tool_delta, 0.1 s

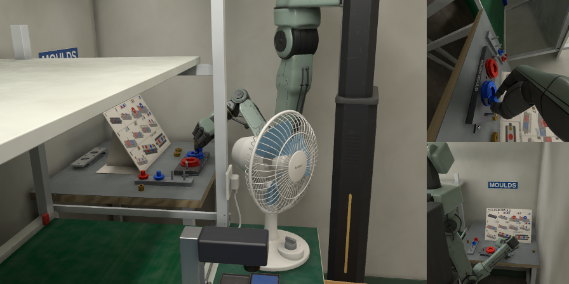R -73 510 1728, -52 80 30, -59 -9 -80, 3, tips 20 41 148, 21 72 150, 9 54 76, -13 51 67. Base. Camera 1371, -1 27 96, 100 3 0

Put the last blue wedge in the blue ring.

R505499505500500500497t501509497i502492498m500500501r500499500 B500500500
